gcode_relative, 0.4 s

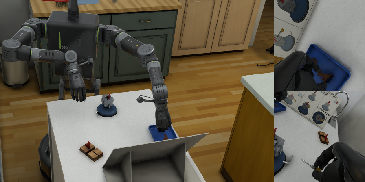R 434 117 104, 13 15 -98, 92 34 18, 7, tips 15 35 125, 21 56 126, 4 57 126, -12 51 122, -28 53 110. L 552 540 54, -51 18 -84, -86 -10 50, 10, tips 15 -29 125, 15 -64 126, 6 -45 73, -10 -41 64, -22 -40 58. Base. Camera 2086 356 1339, -82 2 -57, -3 100 8

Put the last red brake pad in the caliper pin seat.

T1 G91 G1 X0.0 Y0.0 Z0.0 A0.0 B0.0 C0.0 S0.0
T2 G91 G1 X13.8 Y-15.6 Z15.1 A0.2 B-1.5 C-1.8 S9.8
T2 M100 (middle) -0.1 1.2 1.2
T2 M100 (ring) 0.0 1.0 0.6
T2 M100 (little) 0.1 0.9 0.6
